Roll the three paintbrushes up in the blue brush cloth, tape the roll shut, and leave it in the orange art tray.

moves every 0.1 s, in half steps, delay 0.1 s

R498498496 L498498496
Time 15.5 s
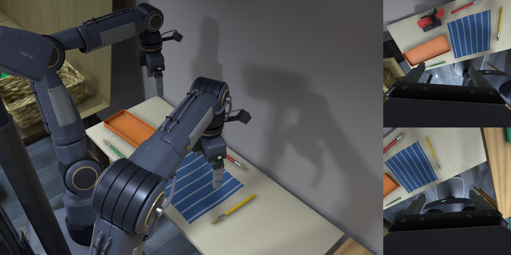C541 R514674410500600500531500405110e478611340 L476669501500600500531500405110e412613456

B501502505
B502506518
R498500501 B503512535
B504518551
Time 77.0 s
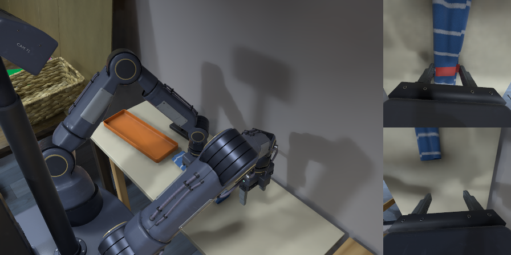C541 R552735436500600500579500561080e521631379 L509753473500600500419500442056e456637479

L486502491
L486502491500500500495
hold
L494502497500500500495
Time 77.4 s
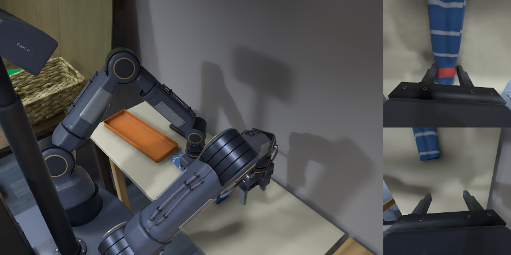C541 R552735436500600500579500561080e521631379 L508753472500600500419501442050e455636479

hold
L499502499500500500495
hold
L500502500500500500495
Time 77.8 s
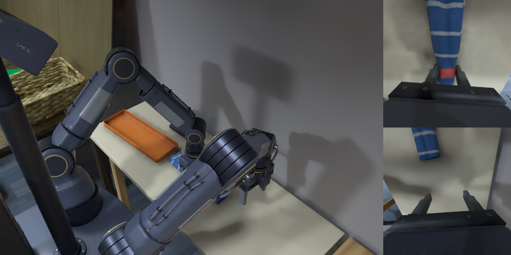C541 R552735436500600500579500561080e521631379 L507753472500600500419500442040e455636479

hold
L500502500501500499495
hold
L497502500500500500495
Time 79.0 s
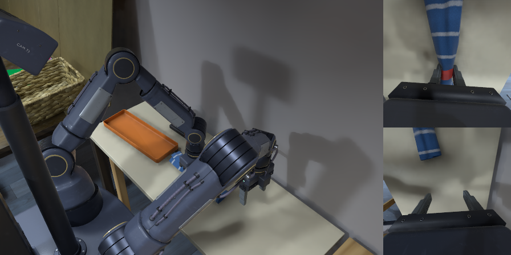C541 R552735436500600500579500561080e521631379 L508752472500600500419500442025e455636479

L497486500
L497486500
hold
hold
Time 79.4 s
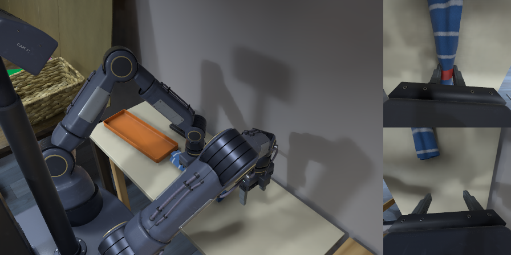C541 R552735436500600500579500561080e521631379 L507750472500600500419500442025e454635479

hold
hold
L497464503500500500505
L491430508501500499500
L472424528503498494500
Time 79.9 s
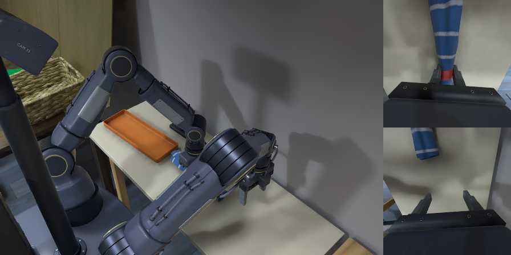C541 R552735436500600500579500561080e521631379 L507744473500600501419500442021e450631479

L448448550505496493505
L432474568506494492500
L425490575509492492495
L425498575510494491500
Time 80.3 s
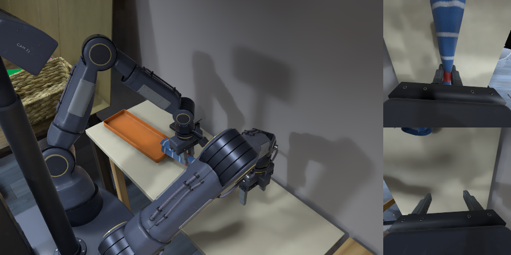C541 R552735436500600500579500561080e521631379 L495737485506600505421508439015e435624481

L426498576510494491495
L426498576509494489500
L423498576507492490500
L423498576509494492500
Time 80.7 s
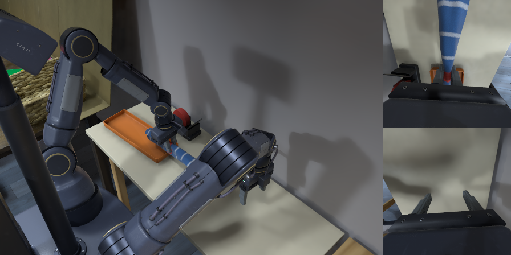C541 R552735436500600500579500561080e521631379 L482737499512599511424516437015e422620484

L423498576510494491500
L425498575510494491500
L426498573509494489500
L426498576507494490500
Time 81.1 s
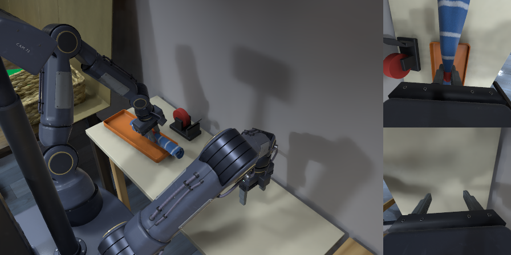C541 R552735436500600500579500561080e521631379 L465737517519596518429526435015e410619485

L427498575509492492500
L438498562509494492500
L453498546507496493500
L473498524
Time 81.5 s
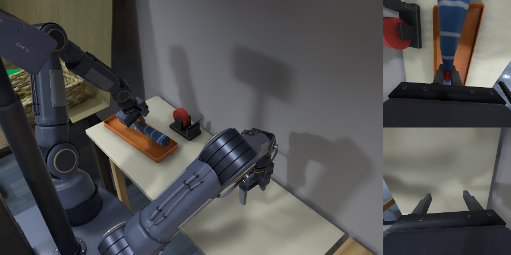C541 R552735436500600500579500561080e521631379 L454737529523594523433533433015e401619487

hold
hold
hold
L499498499
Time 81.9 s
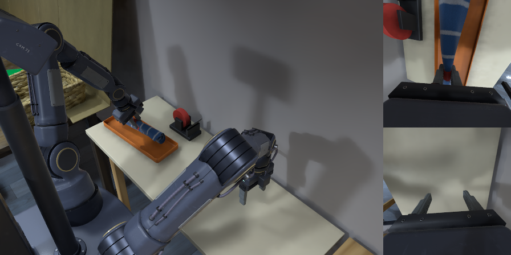C541 R552735436500600500579500561080e521631379 L452737531524594524434534433015e401620487

hold
hold
hold
L503520500
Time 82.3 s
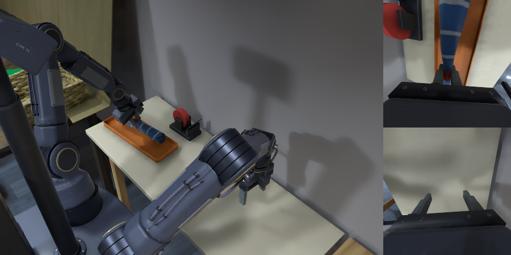C541 R552735436500600500579500561080e521631379 L452737531524594524434534433015e401620487

L504540502500502500500
L506548503
L503538500
L501534499
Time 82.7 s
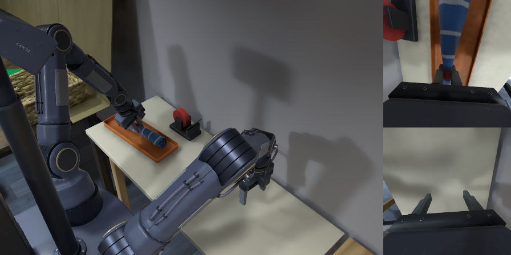C541 R552735436500600500579500561080e521631379 L453745532524594524433534434015e407623492

L499530499500500500515
L499516499500500500514
L499502499500500500528
L500496497
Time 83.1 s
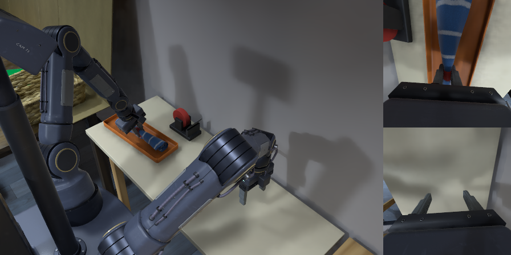C541 R552734436500600500579500561080e521631379 L453749532524594524433534434021e410625494

L499494499500500500537
L499492499
L499492499
hold
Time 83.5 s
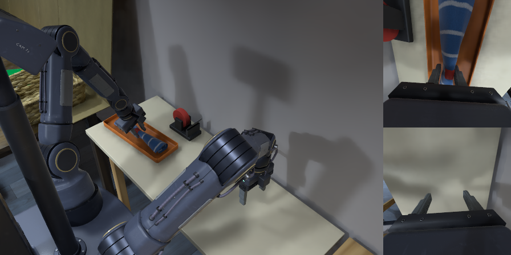C541 R552735436500600500579500561080e521631379 L453748532524594524433534434030e409624494

hold
hold
hold
hold
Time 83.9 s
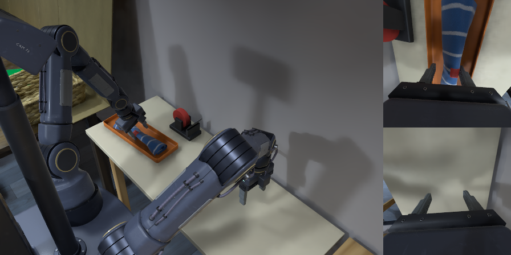C541 R552735436500600500579500561080e521631379 L453748532524594524433534434058e409624494

hold
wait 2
L500498497
hold
L500498497
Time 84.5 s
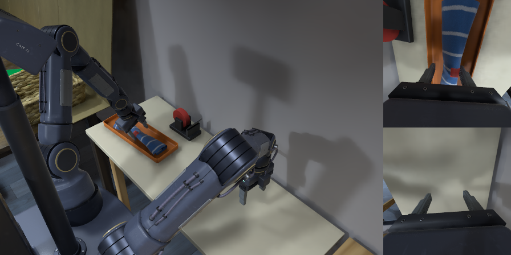C541 R552735436500600500579500561080e521631379 L453748532524594524433534434058e409624494

hold
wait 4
L493488493
L488474487
L485454484
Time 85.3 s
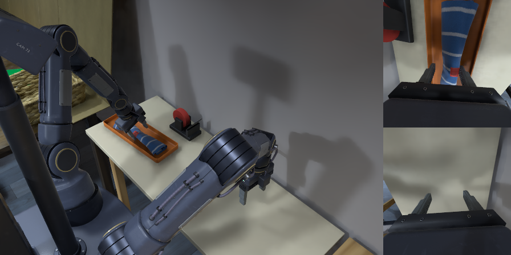C541 R552735436500600500579500561080e521631379 L452746531524594524433534434058e407623492

L484442482500500500532
L484430485493500507500
L485418487484500515500
L488410490476498522500
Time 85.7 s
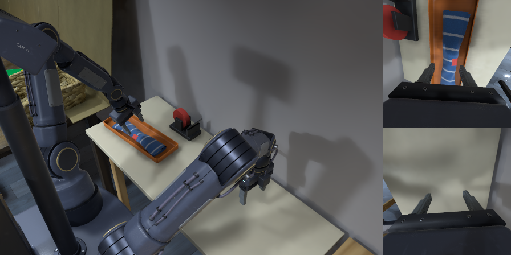C541 R552734436500600500579500561080e521631379 L449732528519596519432527432076e396618483

L489410488475498526500
L492416488473500524500
L491428490476500522500
L495454494485500514500
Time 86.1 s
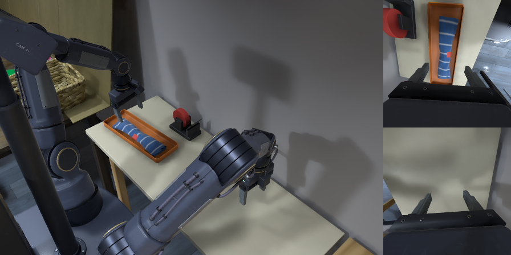C541 R552735436500600500579500561080e521631379 L447715526503600503430504429090e394616480

L497482497
hold
hold
hold
hold
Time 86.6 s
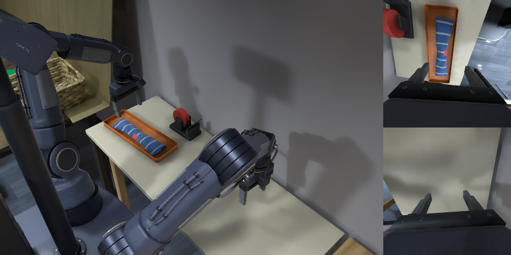C541 R552735436500600500579500561080e521631379 L446713526500600500429501429090e395616480

L500500500
hold
hold
hold
hold
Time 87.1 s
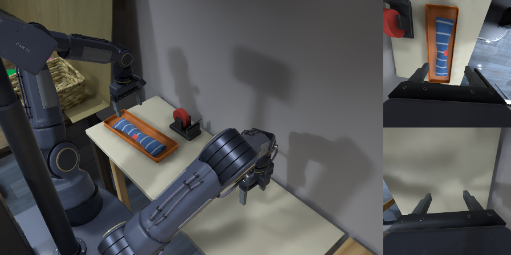C541 R552735436500600500579500561080e521631379 L446713526500600500429501429090e395616480

hold
hold
hold
hold
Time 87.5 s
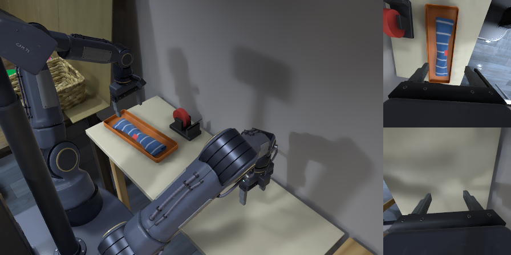C541 R552735436500600500579500561080e521631379 L446713526500600500429501429090e395616480

hold
hold
hold
hold
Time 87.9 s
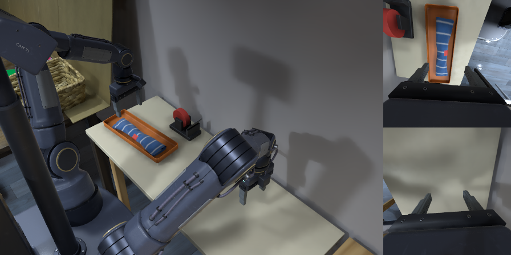C541 R552735436500600500579500561080e521631379 L446713526500600500429501429090e395616480

done
